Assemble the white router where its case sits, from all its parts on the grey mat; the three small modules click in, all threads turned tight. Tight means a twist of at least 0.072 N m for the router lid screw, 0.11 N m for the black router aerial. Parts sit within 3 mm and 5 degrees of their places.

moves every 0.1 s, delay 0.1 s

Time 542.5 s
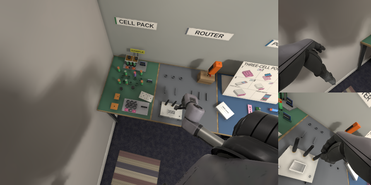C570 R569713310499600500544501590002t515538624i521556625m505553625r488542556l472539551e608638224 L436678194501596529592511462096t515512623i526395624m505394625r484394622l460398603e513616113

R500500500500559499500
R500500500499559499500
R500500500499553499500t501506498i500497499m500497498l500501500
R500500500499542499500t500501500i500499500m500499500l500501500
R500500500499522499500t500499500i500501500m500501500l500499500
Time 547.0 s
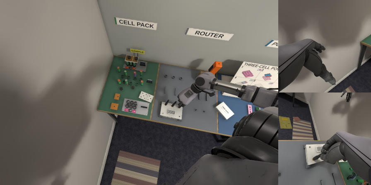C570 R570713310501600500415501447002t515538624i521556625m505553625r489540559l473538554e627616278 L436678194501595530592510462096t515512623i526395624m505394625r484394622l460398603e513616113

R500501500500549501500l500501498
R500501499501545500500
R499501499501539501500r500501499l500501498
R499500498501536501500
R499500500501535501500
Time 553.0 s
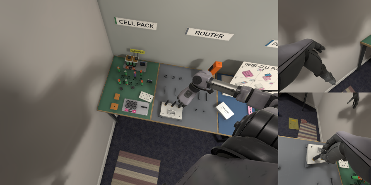C570 R570713310501600500424501435002t515538624i521556625m505554625r489540560l473538555e624620277 L436678194501595530592510462096t515512623i526395624m505394625r484394622l460398603e513616113

R500500499500553501500i500494498r500501497l500501498
R500501500500548501500l500501498
R500501500501543501500
R500500499501538501500m500495498r500501499l500501499
R499500498501536501500
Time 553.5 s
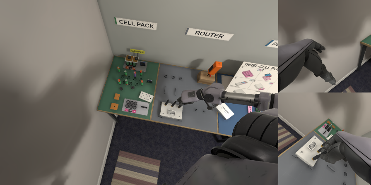C570 R570713310501600499401501516002t515538624i521556625m505554624r488541557l473539552e635606272 L436678194501595530592510462096t515512623i526395624m505394625r484394622l460398603e513616113

R498500499501535500500
R498500499501536500500r500502499l500501499
R499500500501537500500
R499500500501539500500
R499501500501545500500
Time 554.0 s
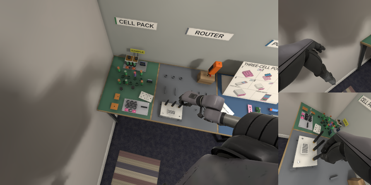C570 R569713310500600499429501570002t515538624i521556625m505554625r488543556l472541551e633617247 L436678194501596530592511462096t515512623i526395624m505394625r484394622l460398603e513616113

R499501500501551500500
R499500501501555500500
R499500501501557500500
R499500501501560499500
R499500501500559499500
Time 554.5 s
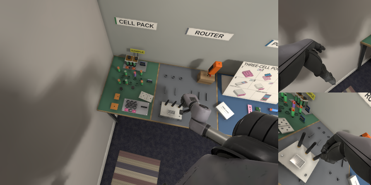C570 R569713310499600500513500599002t515538624i521556625m505554625r488543556l472541551e616633227 L436678194501596529592511462096t515512623i526395624m505394625r484394622l460398603e513616113

R500500501500560499500
R500500501500559499500
R500500500499559499500
R500500500499559499500t502509497i500495498m500496498
R500500500499548499500t501503499i500498499m500498499
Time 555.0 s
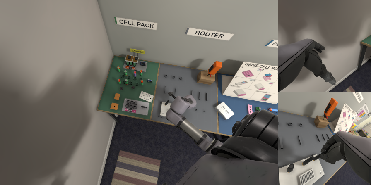C570 R569713310499600501592501539002t514538624i521556625m505554625r488543556l472541551e590649229 L436678194501596530592511462096t515512623i526395624m505394625r484394622l460398603e513616113

R500500500499534499500t501500500i500501500m500500499
R501500499499511499500t501500500m500500499
R500500500499488499500t502500500i500502501
R500500499499467500500t502500500i500502500m500501500
R500500499500453500500t502498500i500504500m500502500
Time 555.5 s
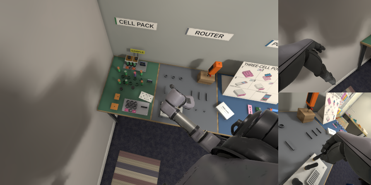C570 R569713310500600500599500515006t514536624i521557625m505556625r488543556l472541551e585653238 L436678194501596530592511462096t515512623i526395624m505394625r484394622l460398603e513616113

R501500499500446500500t501493500i501508500m500508500r500499502l500499502
R500500499500444500500t500493500r500497506l500499504
R500499500501443500500r500497506l500499504
R500499500501444501500i500501500m500502501r500498506l500499505
R500500499500443501500r500500505l500499504
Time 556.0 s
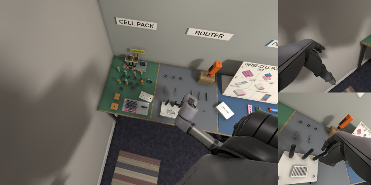C570 R569713310501600500547500588021t515529624i522565625m505564625r489540561l472539555e600643224 L436678194501596530592510462096t515512623i526395624m505394625r484394622l460398603e513616113

R500500499500445501500l500499504
R500499499500455501500r500500502l500499502
R500500499500468501500
R500507500500478501500
R500516500500485501500
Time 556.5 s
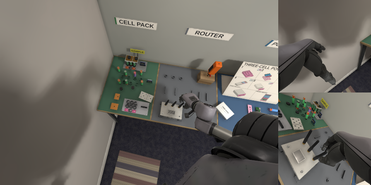C570 R569713310501600500471500596021t515529624i522565625m505565626r489540566l473538559e622628231 L436678194501595530592510462096t515512623i526395624m505394625r484394622l460398603e513616113

R500525500500486501500
R500531500500484501500
R500529500500485500500
R499522500500489500500
R500512500500494500500
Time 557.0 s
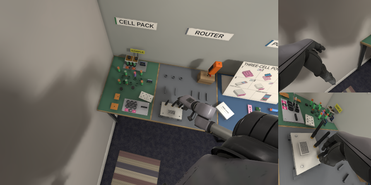C570 R569727310500600500447500585021t515529624i522565625m505565626r489540566l473538559e619632234 L436678194501596530592511462096t515512623i526395624m505394625r484394622l460398603e513616113

hold
R500500501500499500500
hold
hold
Rt500501500m500498500
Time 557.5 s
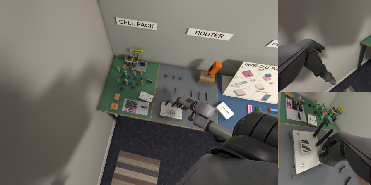C570 R569729310500600500444500583021t515529624i522565625m505565626r489540566l473538559e618633234 L436678194501596530592511462096t515512623i526395624m505394625r484394622l460398603e513616113

Rt500505500i500496500m500495500
Rm500494500
Rt500505500i500496500m500494500
Rt500504500i500496500m500494500
Rt500499500i500496500m500499499
Ri500496500
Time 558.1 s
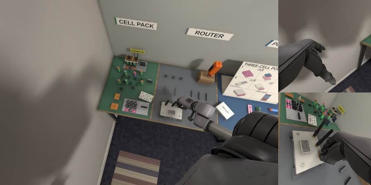C570 R569728310500600500444500583011t515533625i522560625m505558627r489540566l473538559e618633234 L436678194501596530592511462096t515512623i526395624m505394625r484394622l460398603e513616113

Ri500495500
Rt501507498i500498499m500496498
Rt502519494i499493497m500491496r500500498l500500498
Rt503528489i499488494m500487494r500500497
Rt503527489i499487495m500486494r500500497l500500497
R500500500r500500497
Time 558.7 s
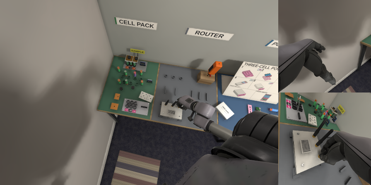C570 R569729310500600500444500583007t515535624i521557625m505558625r489540564l473538557e618633235 L436678194501596530592511462096t515512623i526395624m505394625r484394622l460398603e513616113

Rr500500497l500500498
R500500500500501500500m500487493r500500497l500500498
R500500500500507500500r500500497l500500498
R499500500500514500500
R499500499500519500500r500501497l500501498
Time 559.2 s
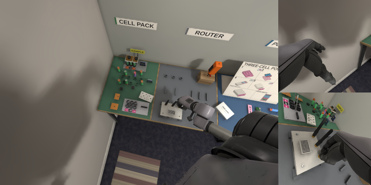C570 R569729310500600500449500586007t515535624i521556625m505558625r489540559l473538554e617633234 L436678194501596530592511462096t515512623i526395624m505394625r484394622l460398603e513616113

R500500500500520500500
R500500500500519500500
R500500501500518500500m500486493r500502499l500501499
R500500500500515500500t505528488m500485492l500501499
R501500500500511500500t507531486i499486494m500483491
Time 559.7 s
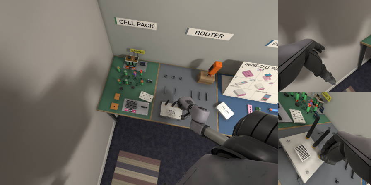C570 R569729310500600500480500598007t513535624i521556625m505558625r488542556l472539552e612637229 L436678194501596530592511462096t515512623i526395624m505394625r484394622l460398603e513616113

R501500500500510500500t508534483i499485493m500481490l500501499
R501500500500510500500t508536482i499484493m500480489
R501500500500510500500
R501500500500510499500
R501500500500508499500
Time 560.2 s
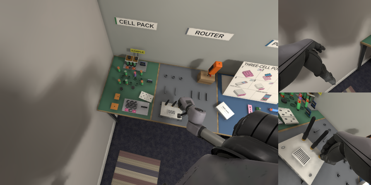C570 R569729310499600500498500600006t512536624i521555625m505558625r488543556l472540551e609639227 L436678194501596530592511462096t515512623i526395624m505394625r484394622l460398603e513616113

R501500500500505500500
R502500500500503500500t510536481
R501500500500503500500
R501500500500503500500
R501500500500504500500
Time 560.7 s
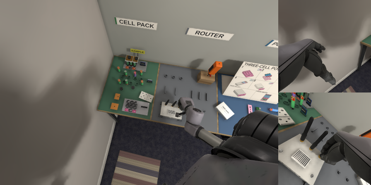C570 R569729310500600501506499600006t513536624i521555625m505558625r488543556l472540551e607640226 L436678194501596530592511462096t515512623i526395624m505394625r484394622l460398603e513616113

R501500500499504500500
R501500500500500500500
Rm500479488
hold
hold
